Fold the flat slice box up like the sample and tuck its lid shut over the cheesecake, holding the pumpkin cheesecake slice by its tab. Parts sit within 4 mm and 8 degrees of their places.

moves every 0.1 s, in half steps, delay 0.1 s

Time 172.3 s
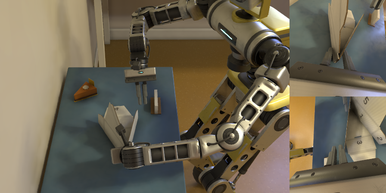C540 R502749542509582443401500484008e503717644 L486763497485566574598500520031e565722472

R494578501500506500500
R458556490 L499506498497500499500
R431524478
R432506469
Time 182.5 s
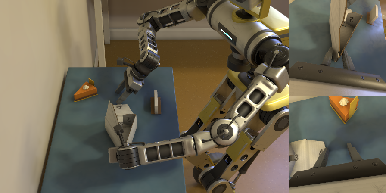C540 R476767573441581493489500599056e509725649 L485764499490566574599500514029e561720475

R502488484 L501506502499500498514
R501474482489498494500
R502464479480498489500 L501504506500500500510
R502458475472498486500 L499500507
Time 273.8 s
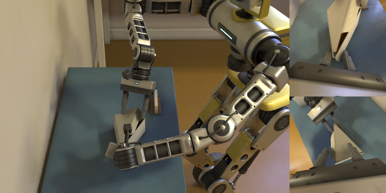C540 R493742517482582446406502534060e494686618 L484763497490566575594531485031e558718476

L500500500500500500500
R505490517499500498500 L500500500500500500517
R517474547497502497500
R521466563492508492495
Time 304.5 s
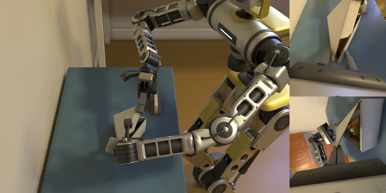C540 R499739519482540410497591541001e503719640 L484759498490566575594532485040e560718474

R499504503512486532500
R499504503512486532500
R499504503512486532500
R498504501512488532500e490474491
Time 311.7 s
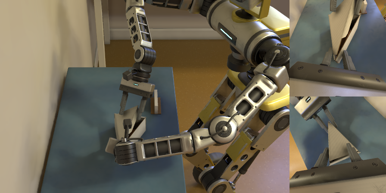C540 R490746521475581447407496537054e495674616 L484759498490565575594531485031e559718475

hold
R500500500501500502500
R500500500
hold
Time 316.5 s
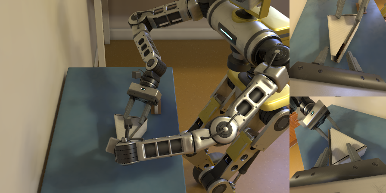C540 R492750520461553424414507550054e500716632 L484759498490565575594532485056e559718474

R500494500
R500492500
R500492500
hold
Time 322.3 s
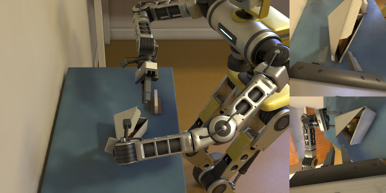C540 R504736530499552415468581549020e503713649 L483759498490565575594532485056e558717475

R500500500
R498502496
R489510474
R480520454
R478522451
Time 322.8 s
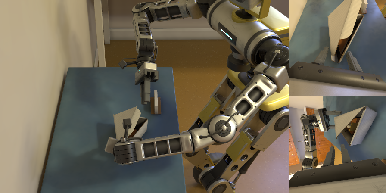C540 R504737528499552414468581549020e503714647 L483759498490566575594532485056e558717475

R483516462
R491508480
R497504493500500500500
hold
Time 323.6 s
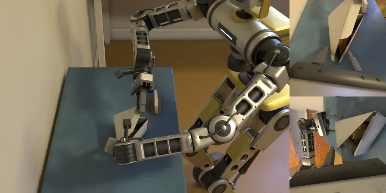C540 R500741519494550414468581549020e502717639 L483759498490565575594532485056e558717475

R499502494489526516500e529554492
R498502496493518510500
hold
hold
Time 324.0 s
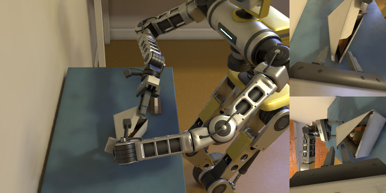C540 R500741518477544413468581550020e507727637 L483759498490565575594532485056e558717475

R500500500498500501480
hold
hold
hold
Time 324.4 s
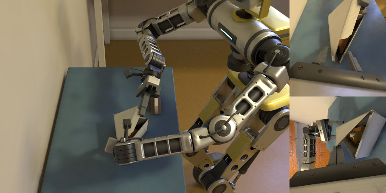C540 R500742518476543413468581549001e507728637 L483759498490565575594532485056e558717475

R498500501501498502500
R498500501506494513500
R497502503510490524500
R497504503513486529500
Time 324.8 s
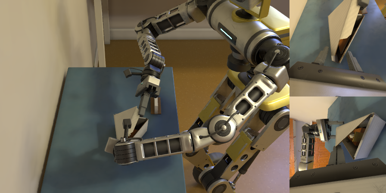C540 R500742518476545414462578550001e507727637 L483759498490565575594532485056e558717475

R495504504513486529500
R496504502513486529500
R497502503514486531500
R495502504514486531500e486474498
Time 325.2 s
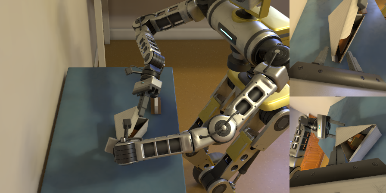C540 R499743519475548416442562553001e504723637 L483759498490565575594532485056e558717475

R495502504513486529500
R495502502513488529500
R495502502513488529500
R495500502513486529500
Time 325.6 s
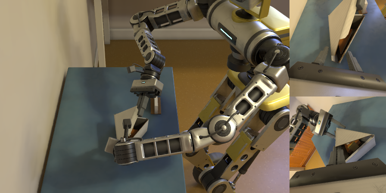C540 R498743520472551418425542551001e501718636 L483759498490565575594532485056e558717475

R493502503513486529500
R493502503513486529500e489474496
R495500504513486529500
R495498502513486529500
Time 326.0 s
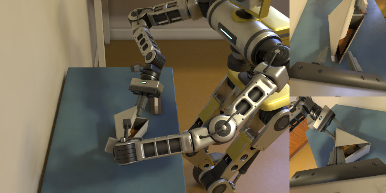C540 R496744521469552421412516545001e499712635 L483759498490565575594532485056e558717475

R493500503513486529500
R493500503511486530500
R495498502510488528500
R496498502508492518500
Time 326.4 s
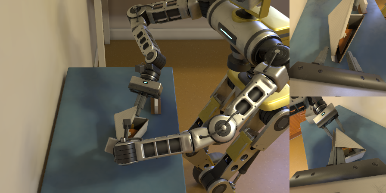C540 R495744521466553422407496537001e498710634 L483759498490565575594532485056e558717475

R500498500502498504500
R502500499494506487500
R505500498489512474517
R505500498486514469500e505514507
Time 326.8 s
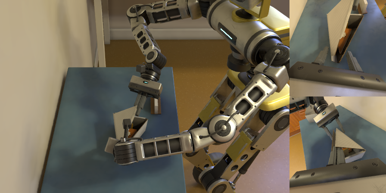C540 R495743521466553422408497538003e497709634 L483759498490565575594532485056e558717475

R508500499485514467500
R508496503485516467500
R511494510486516469500
R516490521488514473500
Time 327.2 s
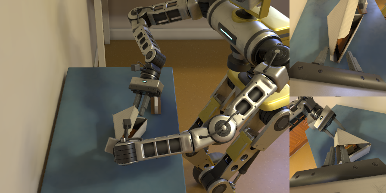C540 R497743521470552420415523547018e499713636 L483759498490565575594532485056e558717475

R519486529490510478507
R512478532505502487500
R504470529522492495504e480434509
R492470517530486500500e474418490
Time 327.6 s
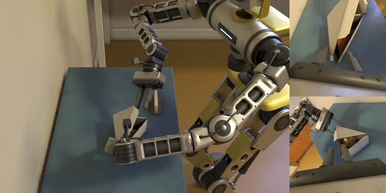C540 R500739527474555421421534550029e500713641 L483759498490565575594532485056e558717475

R486478502532484499503e476426471
R483486490532486499500e480438459
R480492480530486500500e484450448
R479504468526488499500e488464438
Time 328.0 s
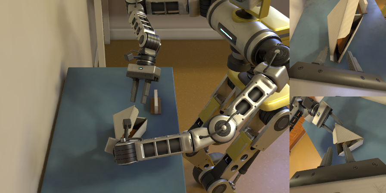C540 R497735527482572433416523548032e495698637 L483759498490565575594532485056e558717475

R478518455522490499500e492480432
R482522453513494501500e497498438
R487520460506498499500
R492512477
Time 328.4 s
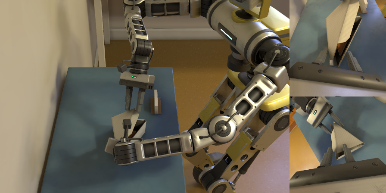C540 R493738519486581443413517546032e494693623 L483759498490565575594532485056e558717475

R497506493500500500500
hold
hold
R499500494507492510510 L497500493
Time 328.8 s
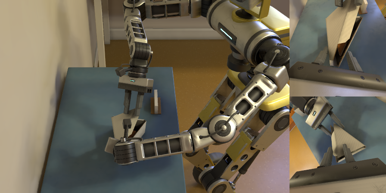C540 R492739517486581443413517546032e494694620 L483759498490565575594532485056e558717475

R499504487512486521500 L495500485
R499512494514486527500 L496500486
R502520504514490527500
R503522507508496527500
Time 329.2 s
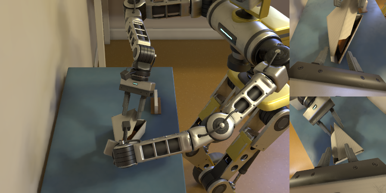C540 R492742516477583449408497538042e494692615 L483759496490565575594531485056e557715476

R504520505503500527500
R508518503501502526500
R507516501499500522500
R504516500499502518500
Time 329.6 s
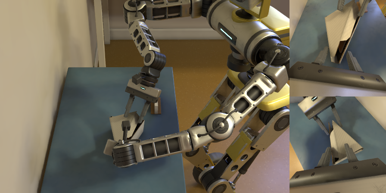C540 R493745516463578450410481538042e494692613 L483759496490565575594532485056e557715476

R504514500497504512500
R504510500491506500500
R503508501489506490500
R500504500493504490500
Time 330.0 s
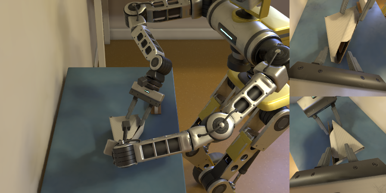C540 R494747516458574448412479542042e494695612 L483759496490565575594532485056e557715476

hold
R500500500
hold
R500502500499500498510
R499502498496498491500 L498500501
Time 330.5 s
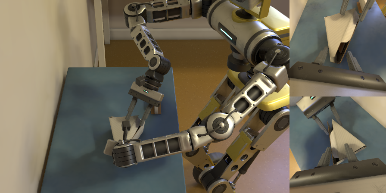C540 R494748516459575447412482543042e494697614 L483759496490565575594532485056e557716476

R497504497491496484513 L496500500
R497508499488498483500
R500510500489502485500e500512520 L498500501
R502510499490502491500e500510515
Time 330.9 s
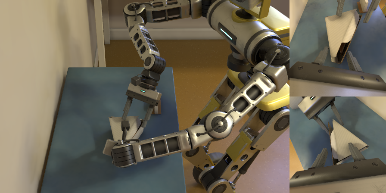C540 R493749516467575443410493543066e494698617 L482759496490565575594532485056e556715477

R501510502490502498500
R501510502493500505500
R500508500495500509500
R500506500497500508500
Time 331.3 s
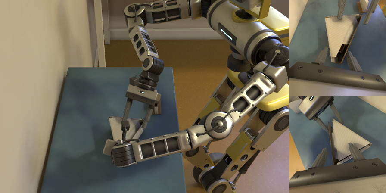C540 R493751516468572438410498544066e495701620 L482759496490565575594532485056e556715477

R500504500498500505500
R500502500
hold
hold
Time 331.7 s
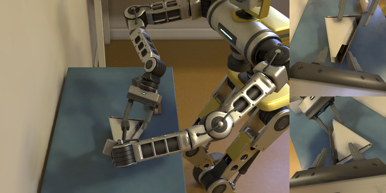C540 R493752516465569437410494544066e495703620 L482759496490565575594532485056e556715477

R500502500
hold
R500502500
hold
hold
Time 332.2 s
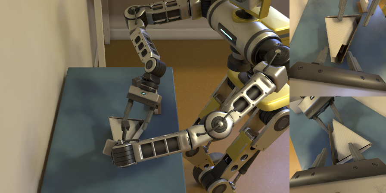C540 R493752516465569437410494544066e495703620 L482759496490565575594532485056e556715477

L500500500500500500496
hold
R502500499 L500500500500500500494
R504500500
L500500500500500500496
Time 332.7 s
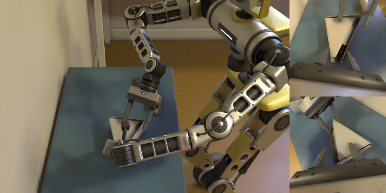C540 R494752516465569437410494544066e495703620 L482759496490565575594532485049e556715477

R505500502
R505500502 L500500500500500500496
R505500502
R503502501 L500500500500500500496
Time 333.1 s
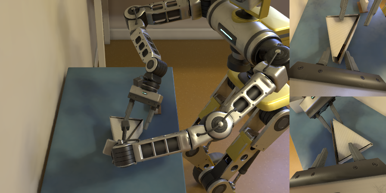C540 R495752517465569437410495544066e495703620 L482759496490565575594532485042e556715477

R503502501
hold
R502500499
hold
hold
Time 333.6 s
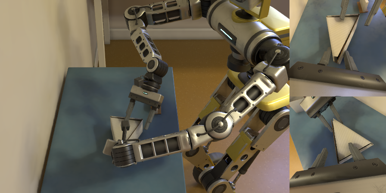C540 R495752517465569437410495544066e495703620 L482759496490565575594532485039e556715477

R500500500
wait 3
L500500500500500500503
hold
L500500500500500500504
hold
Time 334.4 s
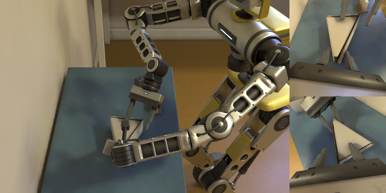C540 R495752517465569437410495544066e495703620 L482759496490565575594532485042e556715477

L500500500500500500503
hold
L500500500500500500507
hold
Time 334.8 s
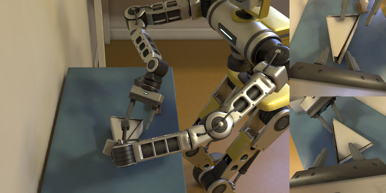C540 R495752517465569437410495544066e495703620 L482759496490565575594532485056e556715477

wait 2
R500498500
hold
R500496500
R500494500
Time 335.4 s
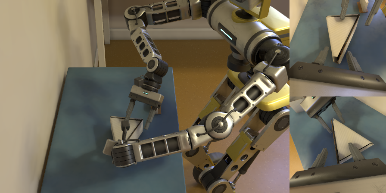C540 R495752517465569437410495544066e495703620 L482759496490565575594532485056e556715477

R499492498
R499492498
hold
R500498500
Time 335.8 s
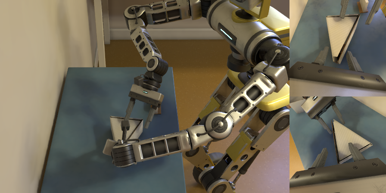C540 R495750517465569437410495544066e495703620 L482759496490565575594532485056e556715477

hold
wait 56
R514468522504504498500 L500476470496494495504
R529436546507508495497e493454523 L501452443494488492507
R541426563510514489500 L509436435491482489500
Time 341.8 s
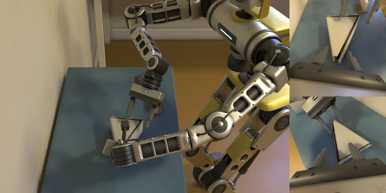C540 R496748518465570438411495545066e495701621 L482757494490566574594530486057e556714476

R545436568515518485500 L513438444486478484500
R543448564515518485500 L515440454486474482500
R540458557513518485500 L515442465486474482500
R533468545511516486500 L518448470488474483500
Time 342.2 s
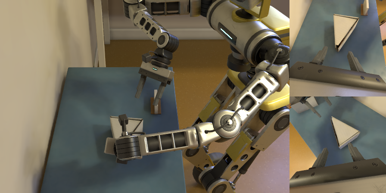C540 R505734531465578448416498554063e494691625 L484744482486574566598520499063e560707468

R523476533510512489497 L515452474488476483503
R513488519 L514460476489480485500
L511468484491484489500
L505482491495490493500
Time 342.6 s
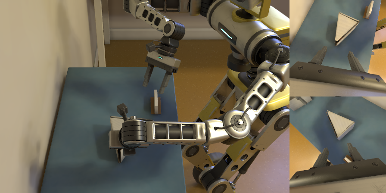C540 R510729539467583456421501561060e493687626 L487734476485581556599508515066e564703463

L503494497
hold
L500500500
R501500502
hold
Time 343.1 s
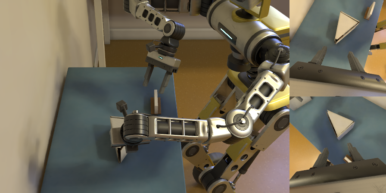C540 R510729539467584456421501561060e493687626 L488731475485583554598506519066e565702462

R500500500
hold
hold
hold
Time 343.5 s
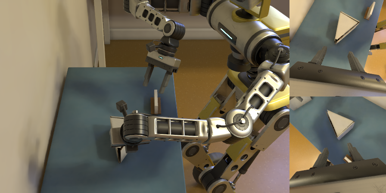C540 R510729539467584456421501561060e493687626 L488731475485583554598506519066e565702462

hold
hold
hold
hold
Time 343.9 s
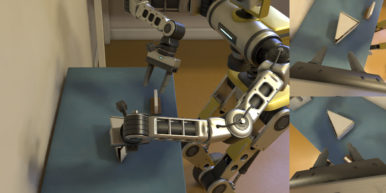C540 R510729539467584456421501561060e493687626 L488731475485583554598506519066e565702462

done
